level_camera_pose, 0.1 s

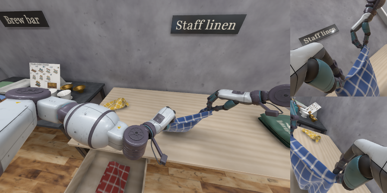R 381 375 409, -21 95 23, -60 -31 74, 0, tips 17 54 151, 32 66 154, 6 69 154. L 134 396 340, 44 74 51, -47 67 -57, 0, tips 21 -49 154, 31 -61 154, 11 -62 155. Base. Head 9 35. Camera 1464, 0 58 81, 100 0 0
R595594352479595523440469574000t500500500i500500500m500500500 L533599335544574551453567443000t500500500i500500500m500500500 B500500500 E500500

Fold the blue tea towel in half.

R592588354478594525440467573000t509531485i497478489m501487494 L529593340543575550451566442000t505460480i497526487m496515491
